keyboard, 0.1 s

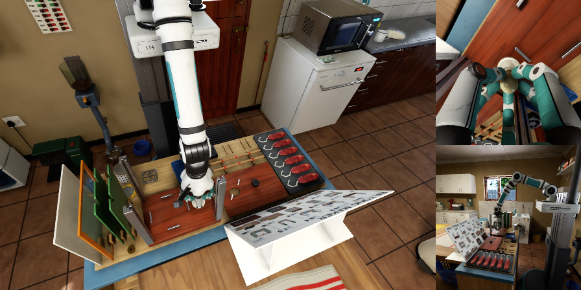R -41 657 331, 0 100 0, -14 0 99, 27, tips 0 -20 146, 20 -6 147, 13 18 147, -13 18 146, -20 -7 146. Base. Camera 757, 3 76 65, 100 -4 0

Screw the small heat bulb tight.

> x2 index 1 0 -1 ring 0 -1 0
